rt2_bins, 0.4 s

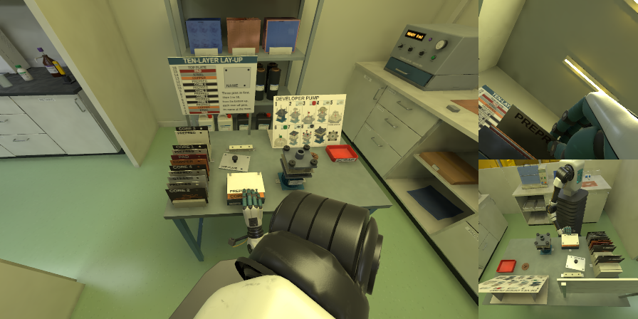R 266 -399 93, 69 -71 15, -1 20 98, 0, tips 15 41 123, 21 52 125, 3 51 124, -12 51 121, -28 50 109. Base. Head -52 46. Camera 39 -68 706, 43 -55 -72, -78 -62 0

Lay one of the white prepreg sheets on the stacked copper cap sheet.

0 128 128 118 136 134 128 255 128 128 128 128 128 128 128 128 128 128 128 128 128 128 128 128 128 128 128 128
